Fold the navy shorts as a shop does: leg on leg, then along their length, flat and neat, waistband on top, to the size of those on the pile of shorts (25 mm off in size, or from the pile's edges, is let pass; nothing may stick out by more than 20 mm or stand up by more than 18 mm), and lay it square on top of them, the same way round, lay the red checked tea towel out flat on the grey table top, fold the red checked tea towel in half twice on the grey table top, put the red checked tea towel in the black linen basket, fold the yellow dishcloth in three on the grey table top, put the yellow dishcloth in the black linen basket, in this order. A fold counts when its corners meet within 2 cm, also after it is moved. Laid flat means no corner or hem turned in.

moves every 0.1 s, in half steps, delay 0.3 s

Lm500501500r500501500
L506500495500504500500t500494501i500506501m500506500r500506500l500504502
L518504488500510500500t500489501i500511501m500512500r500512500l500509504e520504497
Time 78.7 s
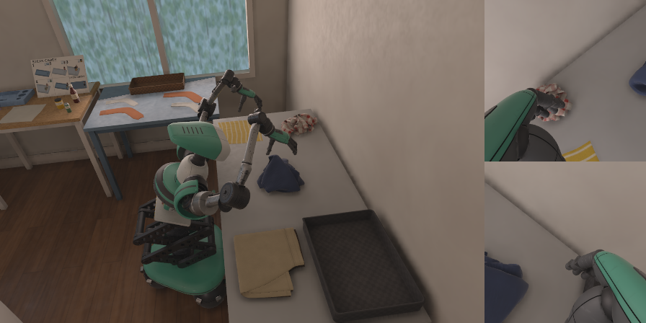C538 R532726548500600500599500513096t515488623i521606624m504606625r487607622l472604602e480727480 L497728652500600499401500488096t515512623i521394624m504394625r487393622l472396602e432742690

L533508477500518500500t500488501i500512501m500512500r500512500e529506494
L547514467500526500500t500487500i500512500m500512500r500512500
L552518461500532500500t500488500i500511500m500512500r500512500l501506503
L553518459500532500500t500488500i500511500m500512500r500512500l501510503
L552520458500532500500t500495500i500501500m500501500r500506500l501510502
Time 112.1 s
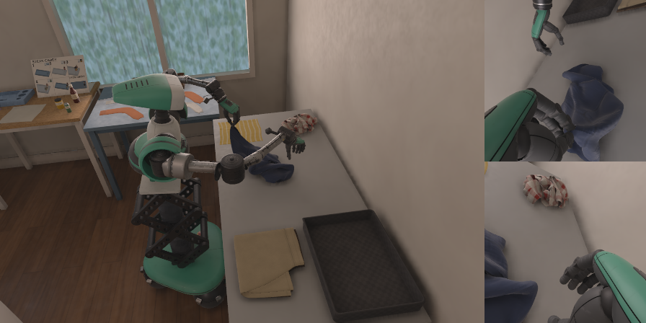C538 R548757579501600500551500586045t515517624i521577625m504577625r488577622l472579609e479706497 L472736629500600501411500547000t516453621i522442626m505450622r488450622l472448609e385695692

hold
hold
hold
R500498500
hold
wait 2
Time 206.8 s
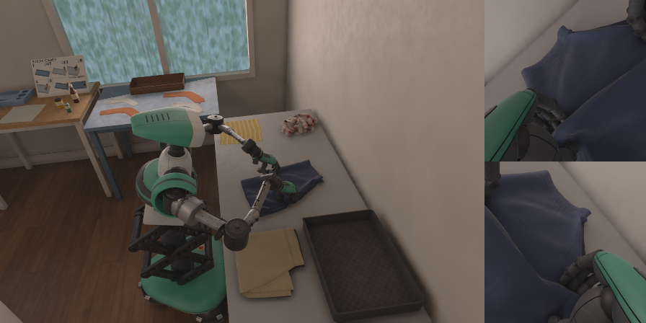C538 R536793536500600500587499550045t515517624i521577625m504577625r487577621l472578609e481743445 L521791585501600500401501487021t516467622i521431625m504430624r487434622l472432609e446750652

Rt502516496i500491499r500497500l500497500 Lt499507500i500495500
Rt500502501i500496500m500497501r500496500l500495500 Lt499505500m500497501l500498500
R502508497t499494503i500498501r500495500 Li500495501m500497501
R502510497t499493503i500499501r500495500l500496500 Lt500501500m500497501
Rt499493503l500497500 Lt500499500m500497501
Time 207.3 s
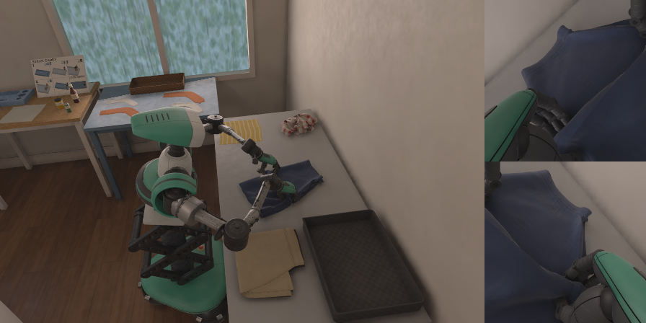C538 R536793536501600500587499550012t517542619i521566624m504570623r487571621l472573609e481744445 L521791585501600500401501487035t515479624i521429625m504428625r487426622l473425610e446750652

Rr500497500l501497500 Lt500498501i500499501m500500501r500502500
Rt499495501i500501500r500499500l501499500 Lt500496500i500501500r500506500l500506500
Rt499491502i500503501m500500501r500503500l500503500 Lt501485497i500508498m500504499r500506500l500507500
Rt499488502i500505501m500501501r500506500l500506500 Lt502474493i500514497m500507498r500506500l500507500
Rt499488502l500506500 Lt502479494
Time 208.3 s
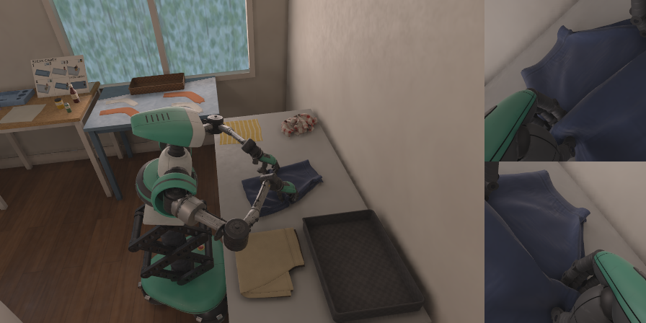C538 R536793536501600501587499550028t515527624i521568625m504570625r487571622l473573609e481744445 L521791585501600500401501487010t516460620i521436624m504434624r487434622l472432610e446750652

Rt501514497i500494499m500497499r500496500 Lt500506502i500499501m500499501r500497500l500497500
Rt502525493i499487497m500493498r500496500l500496500 Lt500507502i500496501m500497501r500494500l500494500
R501510498t502524492i499487496m500493498l500498500 Lt500507501l500494500
Rt501514496i500491498r500497500l500498500 L499510502t500505501i500496501m500497501
Rt500505499m500496500r500497500l500497500 Lt500501500i500499501m500500501r500501500l500501500
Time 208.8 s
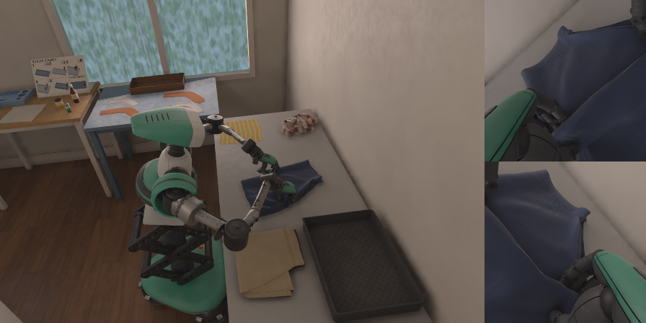C538 R536793536501600500587499550024t515530623i521568625m504570625r487567622l472569609e481744445 L521791585501600500401501487019t515469624i521436625m504434625r487436622l472434610e446750652

Rt500505499r500497500l500497500 L500508503t500495499r500506500l500506500
R501510498t500504499r500497500l500497500 Lt500489498i500502499m500501500
Rt500501500i499495499r500497500l500497500 Lt501486497i499505499m500502499
L499510502t501488497i499505499l500502500
Rt501510497i499491498m500495499 Lt502483494i499509497m500504498r500501500
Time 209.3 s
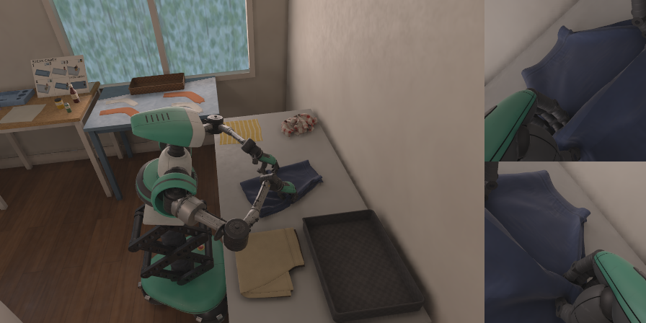C538 R536793536501600501587499550008t516541621i521563624m504565624r487563622l472565609e481744445 L521791585501600500401501487022t515472624i521435625m504434625r487436622l472434610e446750652

Rt501515494i500489496m500494498 Lt502479491i499513495m500506498r500502500l500502500
Rt501517493i500487496m501493498r500498500l500499500 Li500513496m500506499
Rt501517492r500497500
Ri499487496m500493498l500499500 L499510502t502484493i500513497m500505499
Rt501517492l500499500 L499510502t502483492i499513496m500506498r500502500l501502500
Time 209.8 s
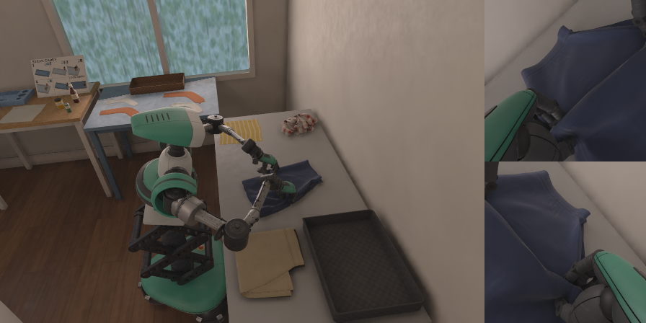C538 R536793537501600501586499550007t517541621i521562624m504564624r487561622l472562609e481744445 L521791585501600500401501487005t516458621i521438624m504437623r487439622l472437610e446750652

Ri499486495m500493498l500499500 Lt502482492i499514495m500506498
Rt502518492r500498499l500498500 Lm500506498r500502500l500502500
hold
Ri500485495m500493498 Lt502481491m500506498r500502499
Li499514495
R501510496r501498500 Ll500501500
Rt501519492m500492498
hold
Rr500497499l500499500
Rt501520491i498484495 Li499515495m500506498
Rm501492497l500499500
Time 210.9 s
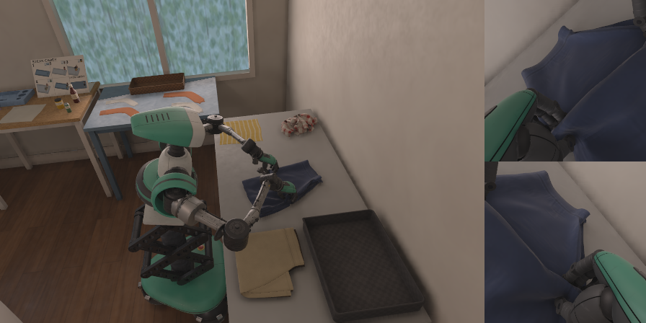C538 R536792537501600501586499550004t517542622i521561625m504562625r487558622l472558609e481744445 L521791585501600500401501487003t516457621i521439625m504439624r487442622l472441610e446750652

Ri499484494m501491497
Ri500484494r500497499l500499500 Lm501507498
R501508496t502521490 L499506502
R500496497i499484494 L499494502t502480491r500501500
R500480497 L500480500l500501500
R500460497 L503460500i500515495r500502500
R498444499i499483494m500492497r501498500l501499500 L501446498
R496440499500502497500 L500442500501502498500t502479490i499516494m500507497
R496442499501504496500 L503444500501504496500
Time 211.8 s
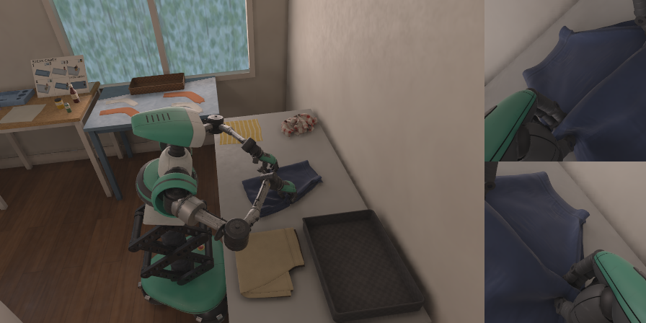C538 R536791536500600500587500550004t517542622i521560625m505560625r487557622l472557609e481743445 L521789585500600500401500487003t516457622i521439625m504440624r487443622l472441610e447750652

R496442499502504497500t501522490m500492497r500498500l500499500 L504444501501506496500
R494442498502504497500 L504444501501506496500l501501500
R492440497502504497500e500472497 L504442501501506496500
R492442497502504497500t502523489i499482493m500491496r500498499 L503442500501504496500
R494442498501504496500 L504442501501504496500e507474500
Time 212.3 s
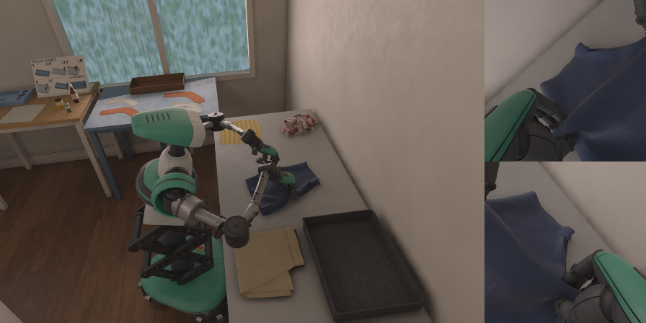C538 R536774536503600501588497548003t517542622i521560626m505560625r487555622l473556609e481737445 L522773585503600501400503491003t516457622i520439625m504440624r487444622l472442610e449744652

R494442498501504496500 L504444501501506496500
R496442499502504494500 L503444502500506493500
R496440499504504491500 L502442501500504490500
R494442498505504489500l500499500 L502442501499504487500
R494442498506506487500e495476494 L503442500500504486500r500501500
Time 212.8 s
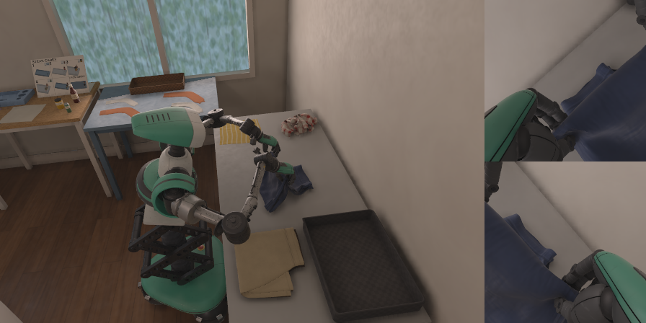C538 R534759536507600503589493544003t517542622i520560626m504559625r487555622l473556609e481731444 L523758585507600501400507495003t516457622i520439625m504440624r487444622l473443610e450739652

R494442498505506486500 L503442500500504486500
R494442498505504486500 L500442500500506486500
R494442498505504489500 L500442500499506484500
R496442499506506487500 L502442501498504486500e495480504
R496444499505506486500 L504442501499504487500
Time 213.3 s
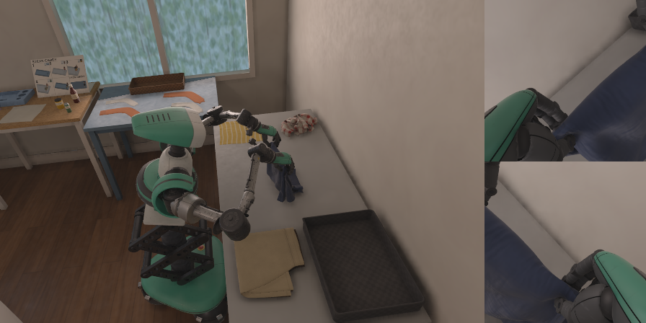C538 R534743535518598507590480540003t517542622i520560626m504559625r487554622l473555609e480726443 L524742585519598501402519499003t516457622i520439625m504440624r487444622l473443610e450735652

R497442498506504485500 L504442501500504486500
R498444499506504485500 L506444502500504483500
R503444500507502483500 L510444502499504480500
R510444502507502480500 L515446503498504479500
R514450500507502480500 L516450502498502479500
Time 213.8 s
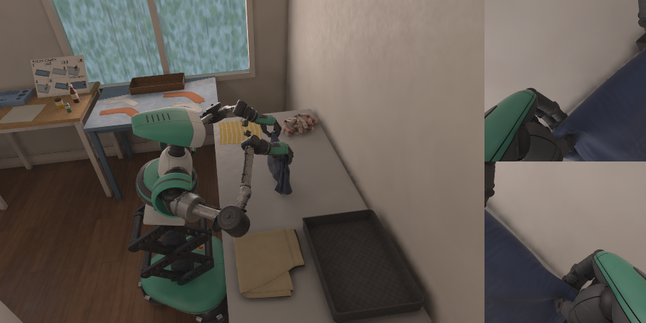C538 R533729535529595511588469535003t517542622i520560626m504559625r487554622l473555609e480722443 L525729585531595499405531503002t516457622i520439625m504440624r487445622l473443610e450731652

R514462500506502485500e497490498 L513462502497500483500
R510474500504502491500 L509474501498500489500
L504486501
R500496500501500498500
L498500499501500498500
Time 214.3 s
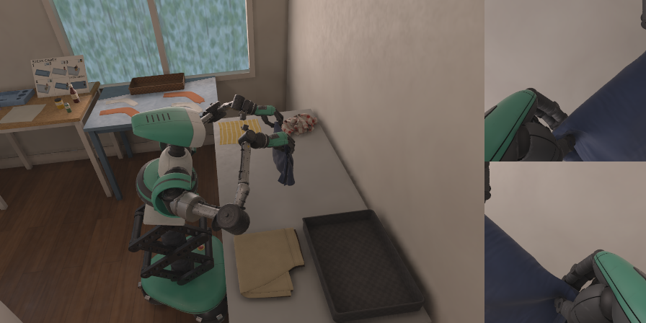C538 R537715536545588516583452530003t517542622i520560626m504559625r487554622l473555609e479719444 L530715586547588497412548505002t516457622i520439625m504440625r487445622l473443610e450729652

L498500499
hold
hold
hold
hold
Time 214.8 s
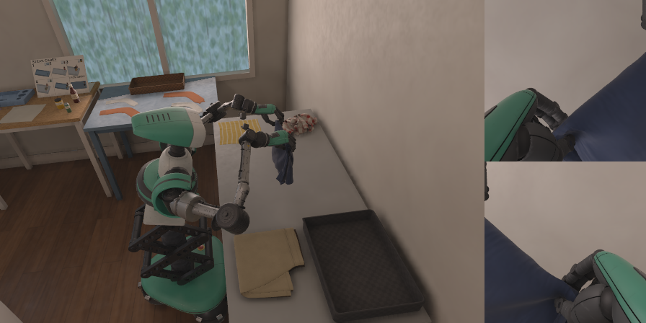C538 R538714536546587517582451530003t517542622i520560626m504559625r487554622l473555609e479719443 L530714586549587498413549505002t516457622i520439625m504440625r487445622l473443610e450729652

hold
hold
R500500500 L500498500
R503500500 L503498500 B498500500
R507498500 L506498502 B496500500
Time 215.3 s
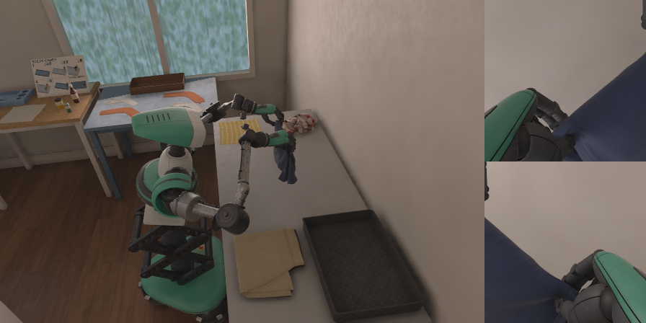C538 R538715536546587517582451530003t517542622i520560626m504559625r487554622l473555609e479719443 L530714586549587498413549505002t516457622i520439625m504440625r487445622l473443610e450729652

R506496502 L506498502 B495500500
R506496502 L507498500 B495500500
R512498501 L512498501 B494500500
R516500502 L516498502 B492500500
R516498502 L516498502 B491500500
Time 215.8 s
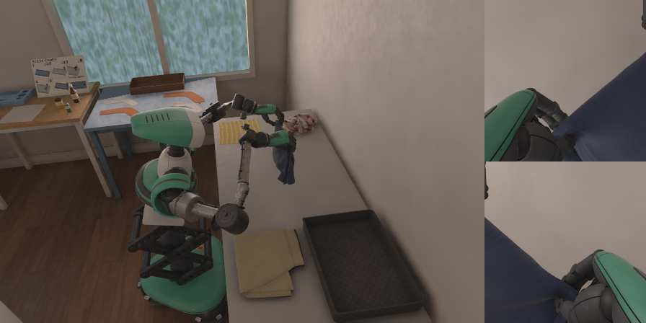C538 R537714536546587517582451530003t517542622i520560626m504559625r487554622l473555609e478719444 L530714586549587498413549505002t516457622i520439625m504440625r487445622l473443610e449729651

R515496503 L516498502e501492498 B490500500
R518496503 L518498503e502494497 B490500500
R520498502 L522498503 B489500500
R523498502 L523498502 B488500500
R526500501 L525500503 B486500500
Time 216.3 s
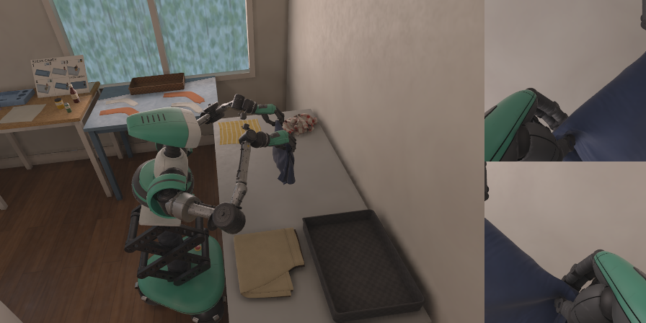C538 R538715536546587517582451530003t517542622i520560626m504559625r487554622l473555609e474719445 L531714586549587498413549505002t516457622i520439625m504440625r487445622l473443610e445729650

R526496501 L525496503 B486500500
R525496503 L525496503 B485500500
R528498502 L528498505 B485500500
R531500505 L529500504 B484500500
R532496503 L530498502 B484500501
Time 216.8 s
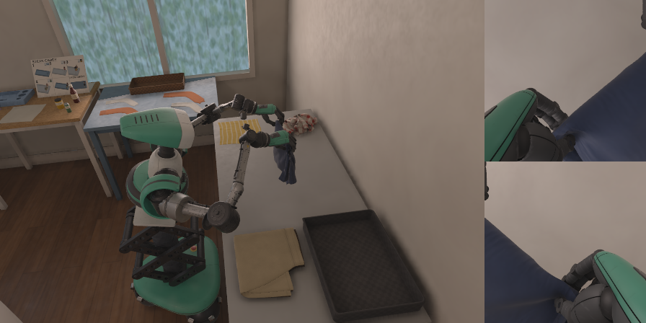C538 R538715536545588517582452530003t517542622i520560626m504559625r487554622l473555609e470720446 L531714586549587497413549505002t516457622i520439625m504440625r487445622l473443610e442729647

R532498503 L532498503 B483500501
R530498502 L531496505 B483500500
R532498503 L531496505 B483500500
R532496503e505492513 L532496503 B483500500
R534498504500500497500 L532498503 B482500500
